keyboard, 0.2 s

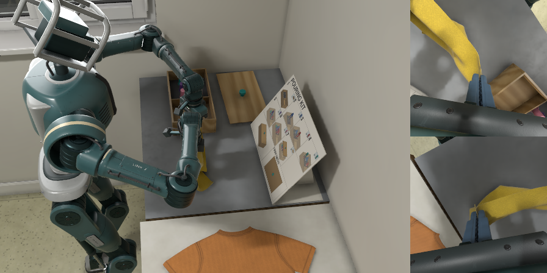R -36 1287 1106, -1 100 0, 3 0 100, 2. L -29 1277 1286, 0 100 0, -62 0 79, 2. Base. Camera 1421, 1 72 69, 100 -1 0

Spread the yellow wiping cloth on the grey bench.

R> d31 r28 s4 q2 L> d24 r26 s5 q2 z2
